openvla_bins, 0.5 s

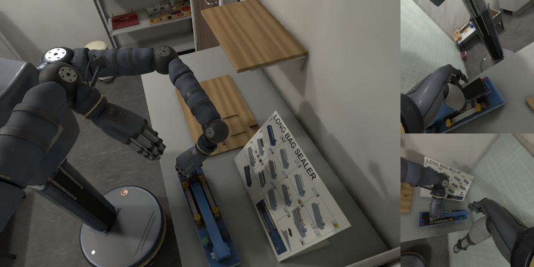R -152 23 614, 8 59 80, 95 20 -24, 96, tips 15 -12 123, 21 106 124, 4 106 125, -13 107 122, -28 104 102. L -37 131 884, 8 59 80, 94 -32 14, 31, tips 15 -15 125, 15 -78 125, 6 -43 74, -10 -40 66, -22 -39 60. Camera 931, -8 -59 -80

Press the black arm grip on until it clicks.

128 128 128 128 128 128 255 128 128 128 128 128 128 128 128 128 128 128 128 128 128 128 127 124 122 128 128 128 81 128 128 128 128 128 128 128 128 128 128 128 128 128 128 128
